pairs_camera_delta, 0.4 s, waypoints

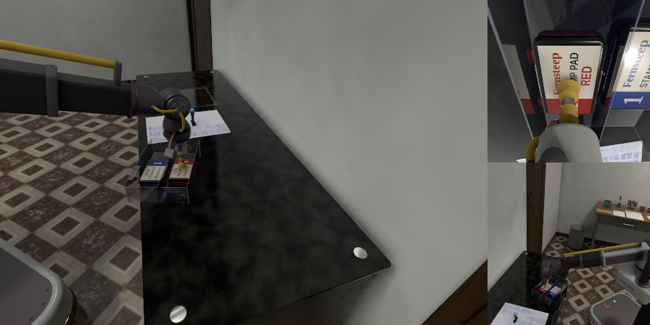R -179 13 739, -3 81 58, -97 12 -22, 40. Camera 471, 3 -81 -58

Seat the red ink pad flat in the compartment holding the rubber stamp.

position x=+3 y=-63 z=-45
